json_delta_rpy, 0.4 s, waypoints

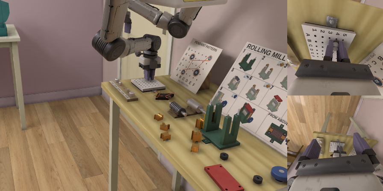R 512 -160 1019, 0 0 -100, 0 -100 0, 94. L 280 -151 837, 0 0 -100, -34 -94 0, 15. Base. Camera -666 905 1342, 62 -68 -39, -72 -69 6

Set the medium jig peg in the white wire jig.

{"right": {"position": {"x": 0.0, "y": -0.1, "z": 0.0}}, "left": {"position": {"x": 0.0, "y": 0.0, "z": -2.9}, "rotation": {"roll": 0.0, "pitch": -0.1, "yaw": 0.0}, "grip": 0.27}}
